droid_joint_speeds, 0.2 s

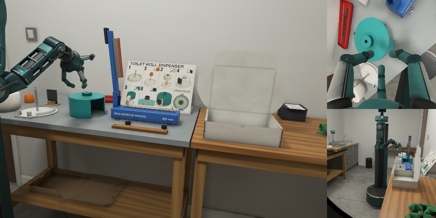R joints -64 -14 142 28 -63 157, 162 338 180, 0 50 -87, -1 -87 -50, 42, tips 0 -29 153, 26 15 153, -25 14 153. Torso joints 757. Base. Camera 722 -708 373, -14 96 -26, 99 16 4

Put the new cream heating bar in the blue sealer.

[0.00, 0.00, 0.00, 0.00, 0.00, 0.00, 0.72, 0.000, 0.000, 0.000, 0.000, 0.000, 0.000, 0.000, 0.000, 0.000, 0.000, 0.000, 0.000, -0.28]
